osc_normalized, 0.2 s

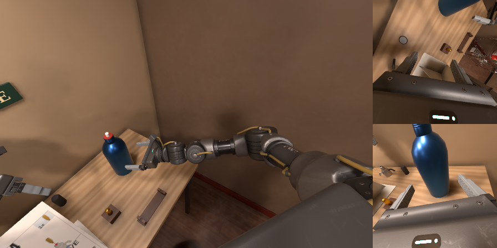R 589 20 130, 52 79 -33, 84 -55 0, 110. L 502 318 225, 2 -44 -90, -54 -76 36, 82. Base. Camera 124 -32 740, 65 -27 -71, -39 -92 0

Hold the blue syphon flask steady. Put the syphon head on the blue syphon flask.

[0.012, 0.024, -0.039, 0.017, -0.018, 0.003, -1.00, -0.081, 0.276, -0.127, 0.209, 0.064, 0.139, -0.49, 0.000, 0.000, 0.000]
